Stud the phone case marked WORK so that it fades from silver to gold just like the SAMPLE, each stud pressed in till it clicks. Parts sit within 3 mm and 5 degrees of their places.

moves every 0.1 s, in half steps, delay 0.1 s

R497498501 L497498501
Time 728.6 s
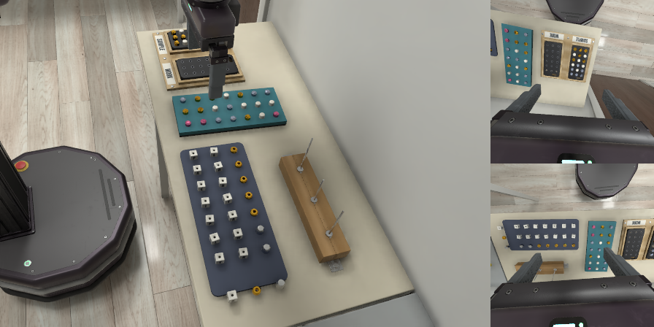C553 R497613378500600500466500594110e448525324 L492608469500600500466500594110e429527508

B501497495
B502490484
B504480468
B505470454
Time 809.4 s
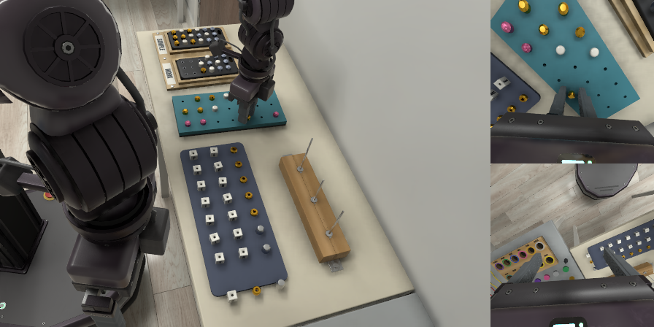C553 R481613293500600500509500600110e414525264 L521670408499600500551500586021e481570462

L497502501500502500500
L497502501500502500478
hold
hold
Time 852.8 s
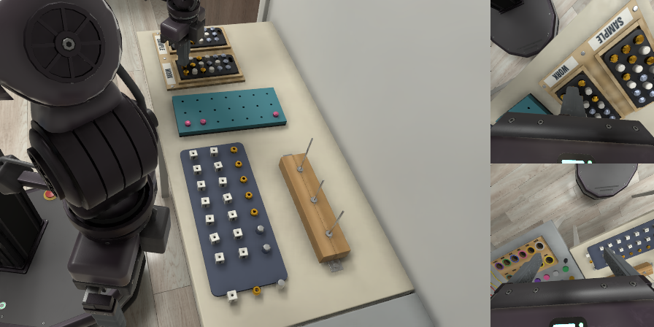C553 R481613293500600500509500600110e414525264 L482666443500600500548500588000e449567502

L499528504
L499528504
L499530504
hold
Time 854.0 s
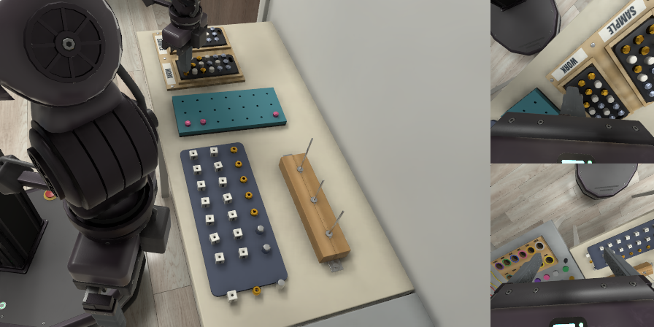C553 R481613293500600500509500600110e414525264 L484666438500600500548500588000e454566498

L499528502
L499530504
hold
hold
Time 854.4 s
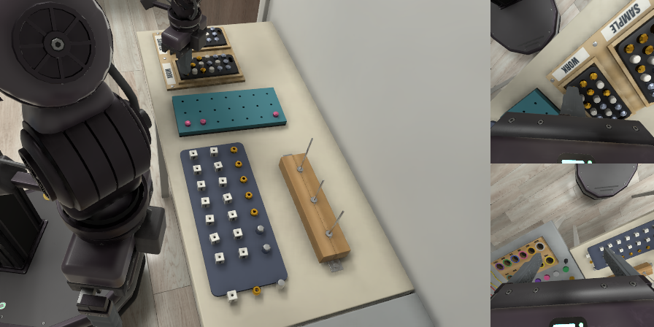C553 R480612293500600500509500600110e414525264 L484667438501600500548499588000e455566498

hold
L499510504
L500492504
L518488509
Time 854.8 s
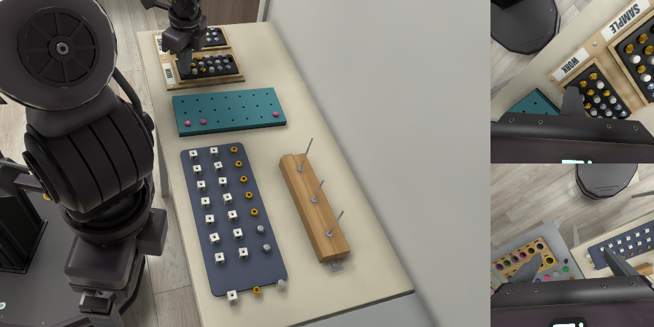C553 R481613293500600500509500600110e414525265 L484666438500600500548500588000e455567498

L530492512
L521500506
L506508502
L500520500
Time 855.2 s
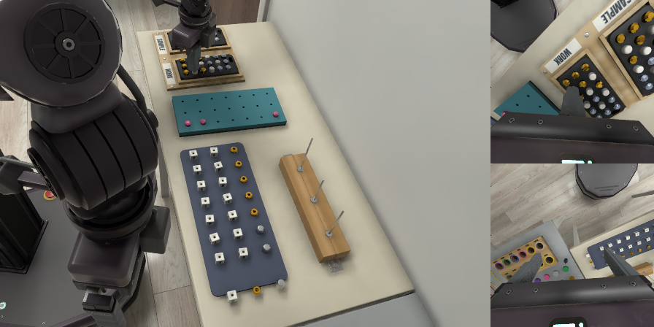C553 R481613293500600500509500600110e414525264 L489666439500600500548500588000e455566497

L499528502
L497530501
hold
hold
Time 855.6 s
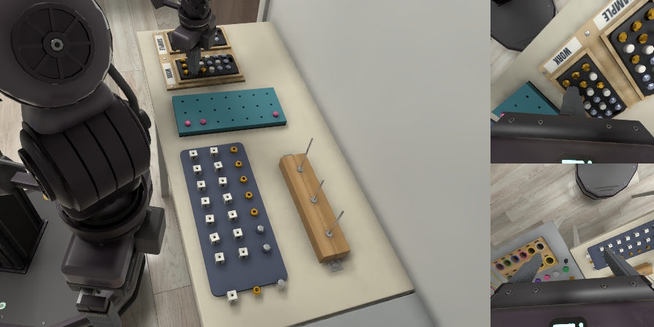C553 R480612293500600500509500600110e414525264 L489666439501600500548499588000e456567497

hold
L497510503e502498501
L495492507e494492504
L491488522e479492515
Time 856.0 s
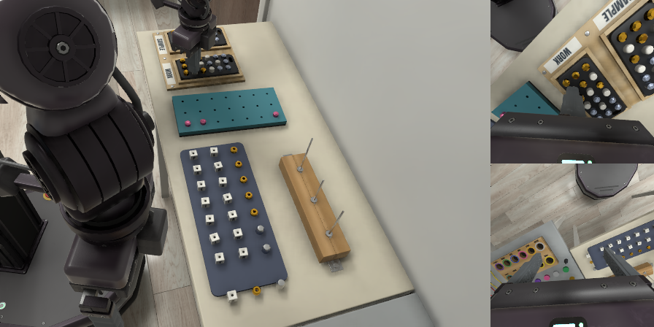C553 R481613293500600500509500600110e415525265 L489666439500600501548499588000e456566497

L486490535
L485500527
L494508510
L499522502
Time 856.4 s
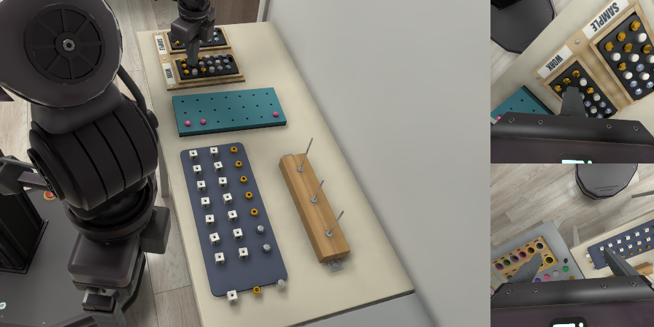C553 R481613293500600500509500600110e414525264 L488665444500600500548500588000e451566501

L500530500
L498530499
hold
hold
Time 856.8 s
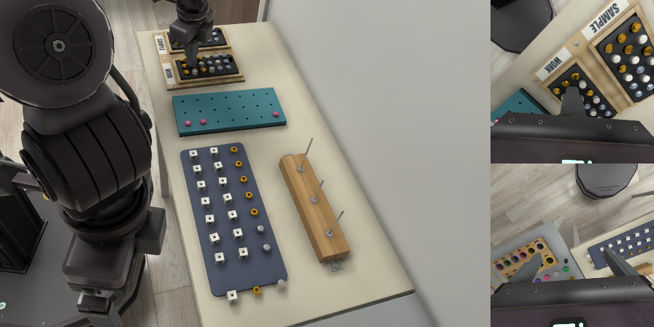C553 R480613293500600500509500600110e414525264 L487666445501600501548499588000e451566500

hold
L500510500
L499492504
L493488519
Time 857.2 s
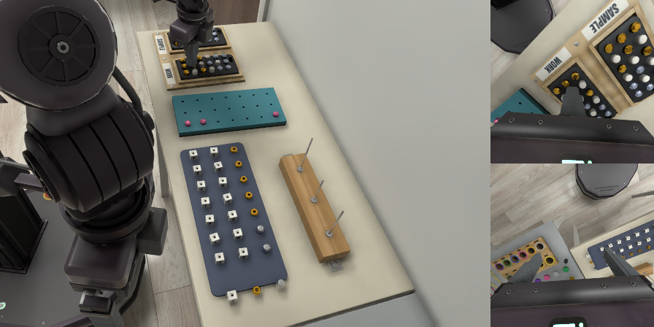C553 R480613293500600500509500600110e415525265 L487666445500600501548499588000e451566500

L484492535
L485500527
L494508510
L500522500
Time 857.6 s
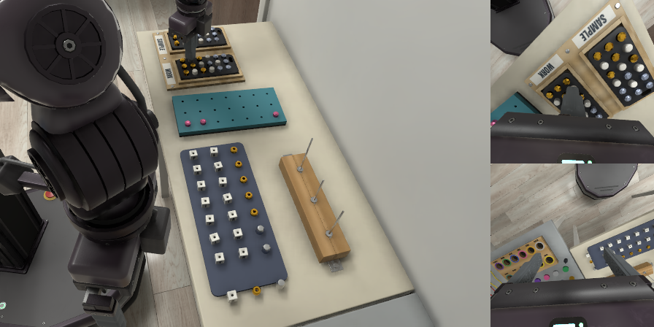C553 R481612293500600500509500600110e414525264 L486665450500600500548500588000e445566504

L501530498
L501528498
L500530500
hold
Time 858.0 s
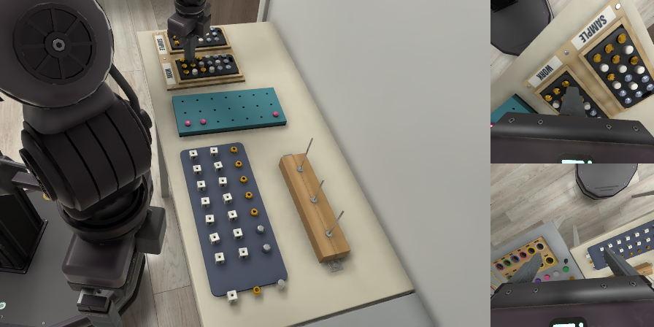C553 R480612293500600500509500600110e414525264 L486666450500600501548499588000e446567503

hold
L500510500
L502492501
L519488505
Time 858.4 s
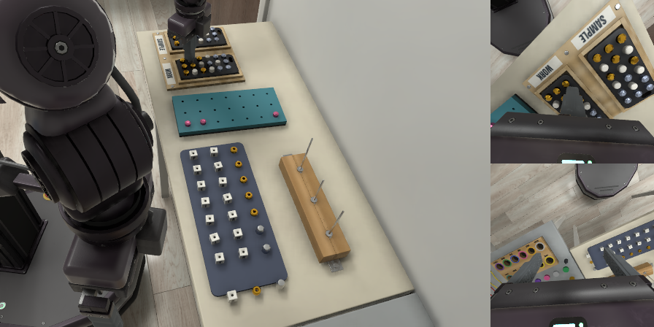C553 R480613293500600500509500600110e415525265 L486666450500600501548499588000e446567503

L531492508e513492490
L521500506e514494491
L506508502e507500494
L497520501e508506497
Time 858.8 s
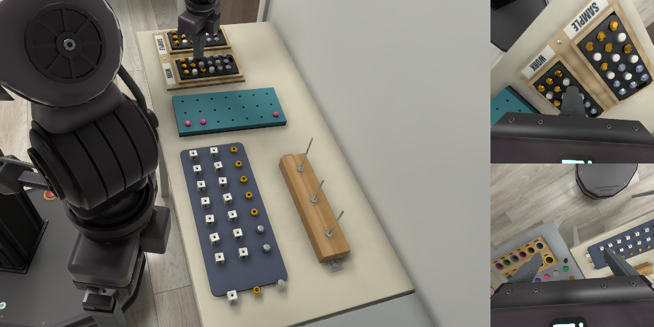C553 R481613293500600500509500600110e414525264 L491666451500600500548500588000e448566502

L498528499e511508494
L497530501e511508494
L497530501e510506495
hold
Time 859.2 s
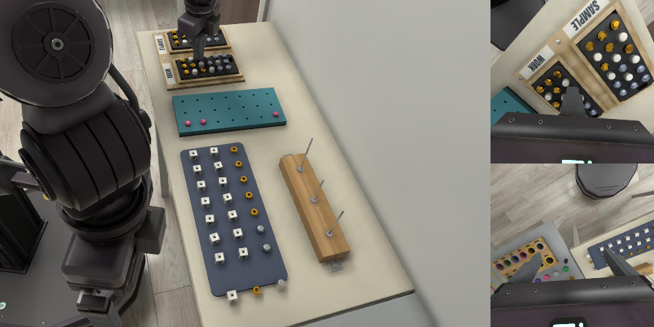C553 R480612293500600500509500600110e414525264 L491666451501600500548499588000e448566502

hold
L497510501
L499492497
L504488480
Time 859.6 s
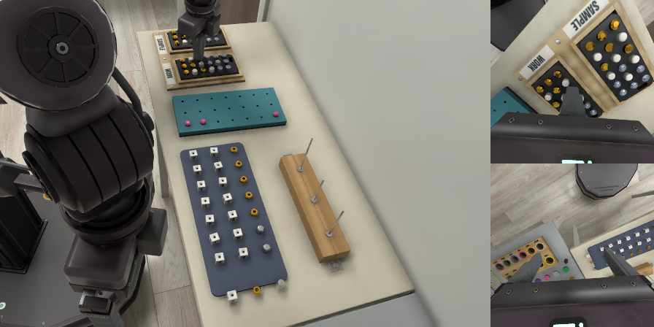C553 R481613293500600500509500600110e415525265 L491666452500600501548499588000e448566502

L506492464
L500500472
L500508489
L498520499
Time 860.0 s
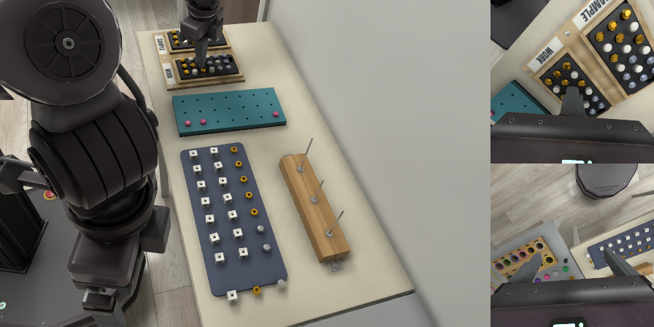C553 R481613293500600500509500600110e414525264 L493666446500600500548500588000e452566500

L499528502
L499530504
L499530504
hold
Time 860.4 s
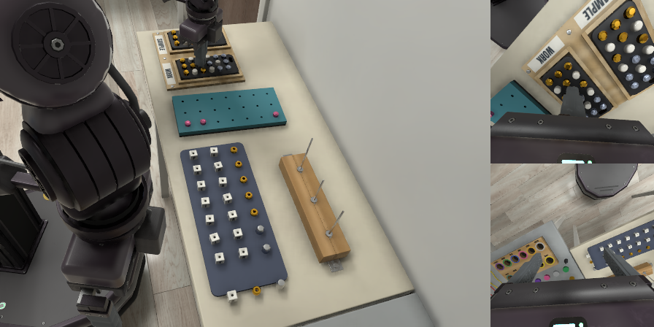C553 R480612293500600500509500600110e414525264 L493666446501600500548499588000e453566499

hold
L497510503
L498492499
L503488482
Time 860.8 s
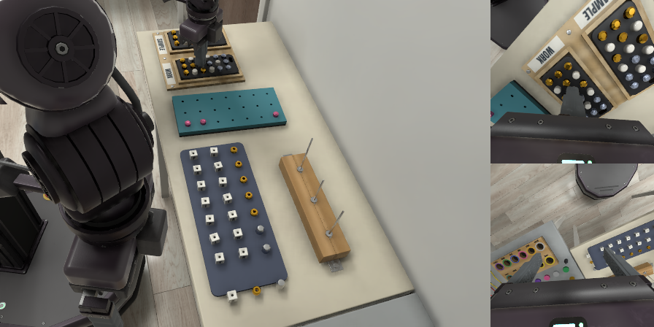C553 R481613293500600500509500600110e414525265 L493666446500600501548499588000e453566499

L507492466e528490479
L503500471
L500508489
L500520500
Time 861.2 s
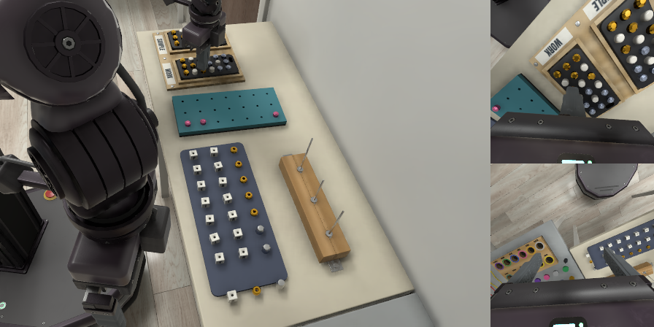C553 R481613293500600500509500600110e414525264 L494666441500600500548500588000e457565496

L499528502
L499530504
hold
hold
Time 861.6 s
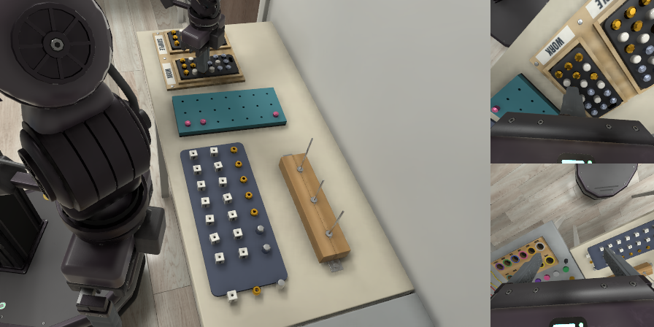C553 R480612293500600500509500600110e414525264 L494666440501600500548499588000e457566496

hold
L499510504
L502492505
L518488509
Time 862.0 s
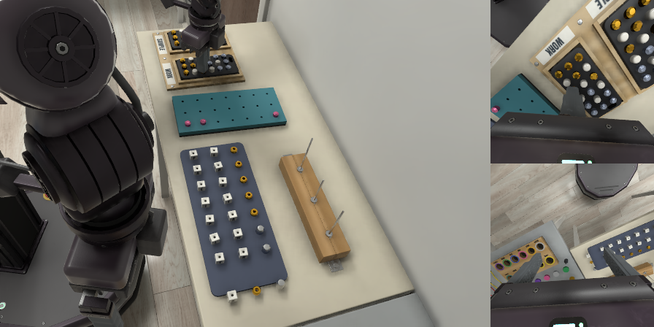C553 R481613293500600500509500600110e414525265 L494666441500600500548500588000e457566496

L530492512
L521500508
L506508502
L497520501
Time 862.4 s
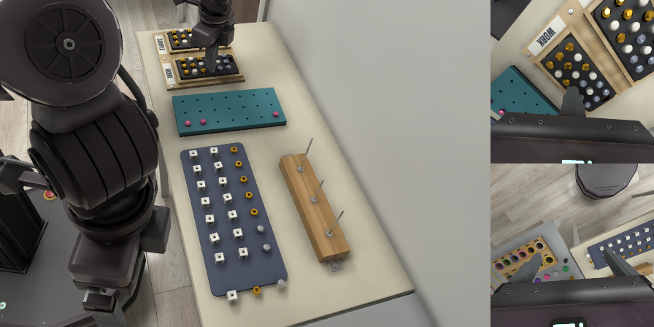C553 R481613293500600500509500600110e414525264 L499665442500600500548500588000e458566495

L497528501
L497530501
hold
hold
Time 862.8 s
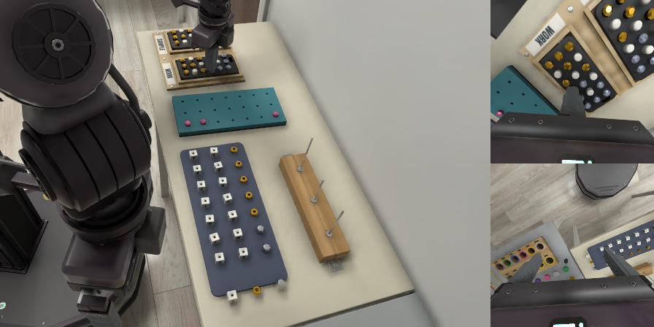C553 R480612293500600500509500600110e414525264 L499666442501600500548499588000e458566495

hold
L497510503
L496492505
L491488522e482490514
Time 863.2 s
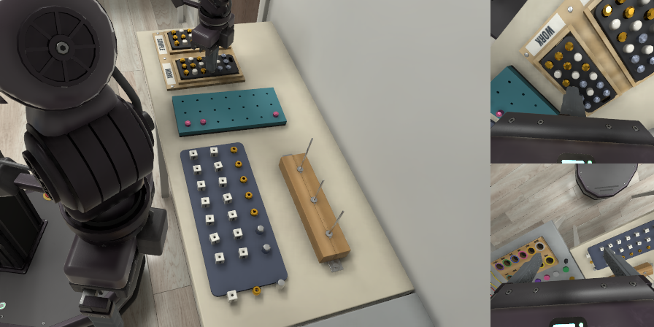C553 R481613293500600500509500600110e414525265 L499666442500600501548499588000e458566495

L486490535e475490520
L485500527
L494508510
L499522502
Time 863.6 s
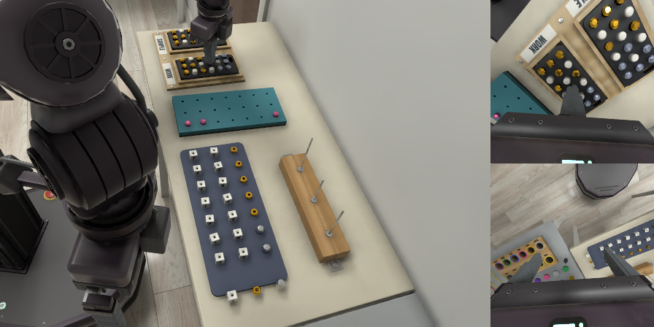C553 R481612293500600500509500600110e414525264 L498665448500600500548500588000e454565498

L501530498
L498530499
hold
hold
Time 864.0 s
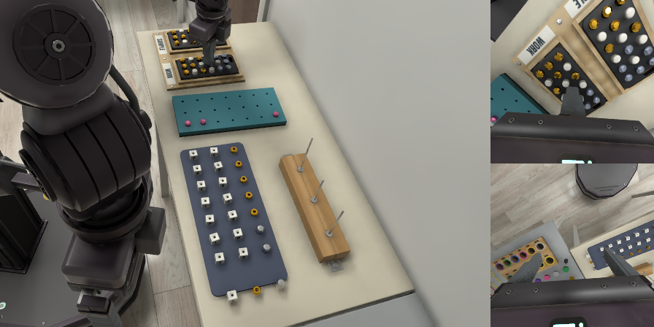C553 R480613293500600500509500600110e414525264 L497666448501600501548499588000e454566498

hold
L498510499
L499492504
L493488519
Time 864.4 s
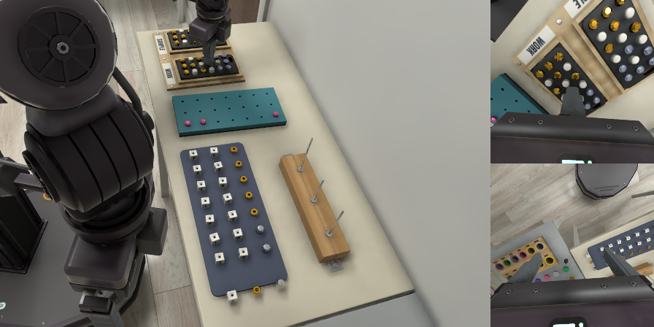C553 R480613293500600500509500600110e415525264 L497666448500600501548499588000e455566498

L484492535
L485500528
L494508510
L500520500
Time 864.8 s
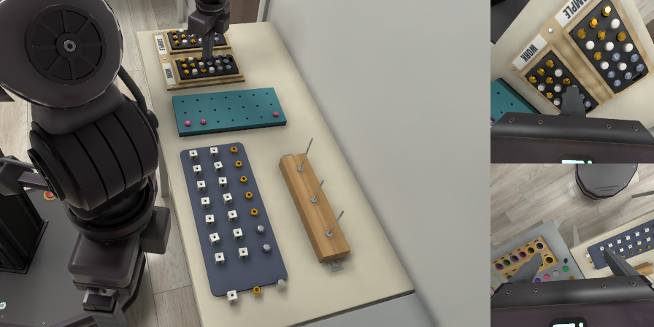C553 R481613293500600500509500600110e414525264 L496665453500600500548500588000e449566501

L501528498
L500530500
hold
hold
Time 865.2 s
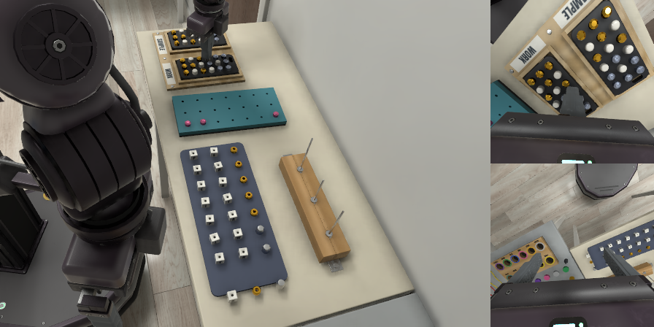C553 R480612293500600500509500600110e414525264 L496666453501600501548499588000e450566501

hold
L498510499
L502492501
L519488505
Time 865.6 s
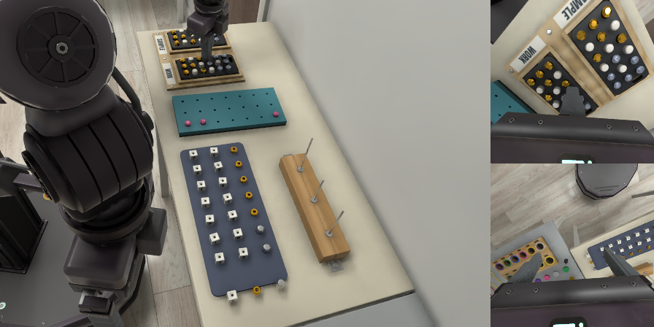C553 R481613293500600500509500600110e415525264 L496666453500600501548499588000e450566501

L531490508e514490491
L519498505e515490489
L506508502
L500520500
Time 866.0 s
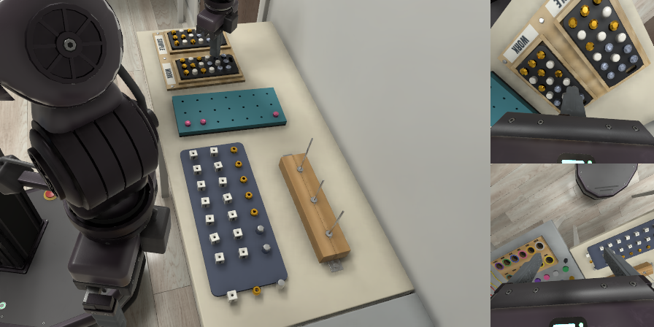C553 R481613293500600500509500600110e414525264 L501665454500600500548500588000e452565500

L497528501
L497528501
hold
L497530503
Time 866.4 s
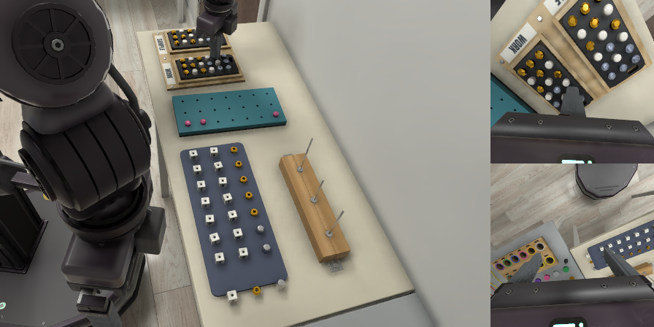C553 R480612293500600500509500600110e414525264 L501666454501600500548499588000e453565499

hold
L497526503
L497510503
L498492499
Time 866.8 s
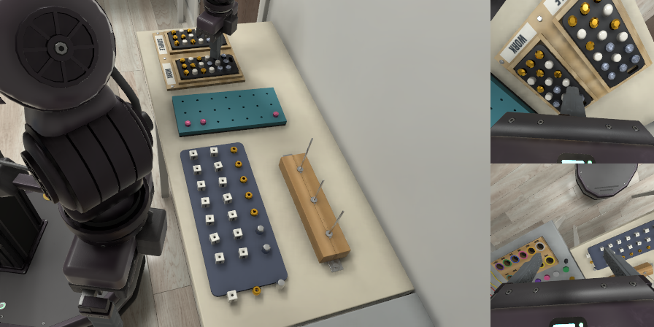C553 R480613293500600500509500600110e415525265 L501667454501600501548499588000e453565499

L503488482
L506490464
L503500471
L500508489
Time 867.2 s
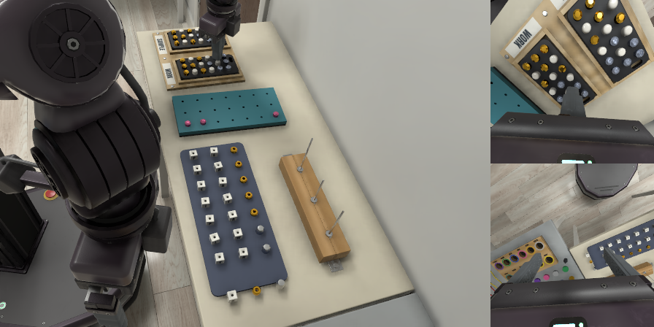C553 R481613294500600500509500600110e414525264 L503665451500600500548500588000e455565498

L498520499
L497530501
L497530503
hold
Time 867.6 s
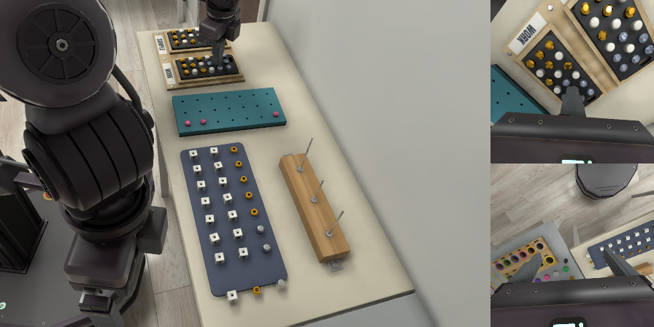C553 R480612293500600500509500600110e414525264 L503666449501600500548500588000e456566497

hold
hold
L497510503
L498492499
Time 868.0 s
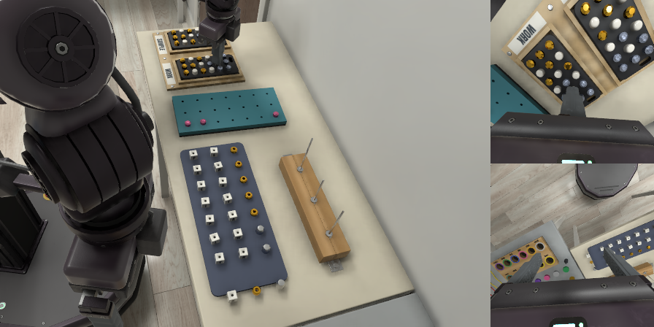C553 R480613293500600500509500600110e415525264 L503667449501600501548499588000e456566496

Re499500502 L503488482e513490490
L507490464
L502498473
L500508489
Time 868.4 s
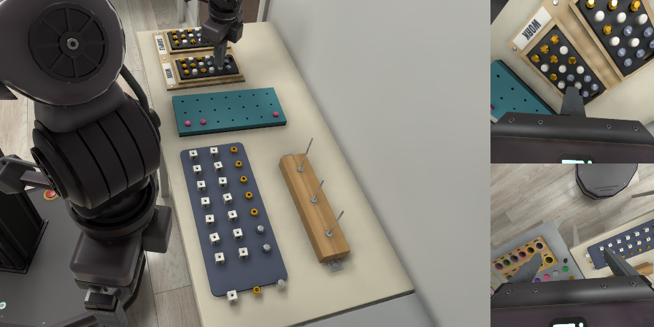C553 R481613294500600500509500600110e414525264 L504665445500600500548500588000e459565494

L500522500
L499530502
L499530504
hold
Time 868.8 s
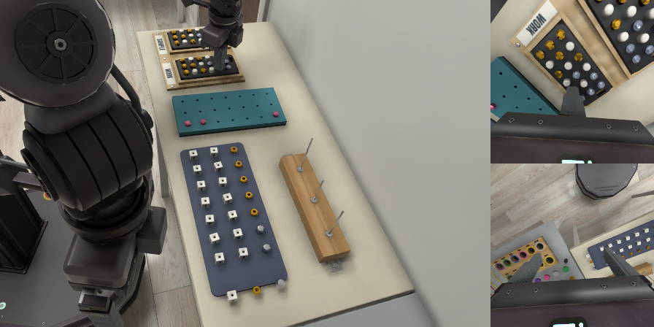C553 R480612293500600500509500600110e414525264 L504666443500600500548500588000e460565493

hold
hold
L498510506
L500492504
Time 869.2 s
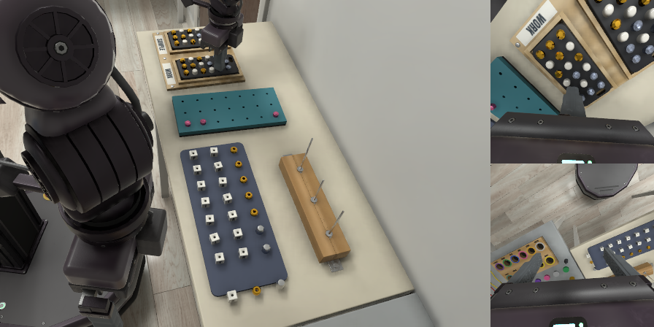C553 R480613293500600500509500600110e415525265 L504667443500600500548500588000e460566493

L518488509
L530492512
L521500508
L506508502
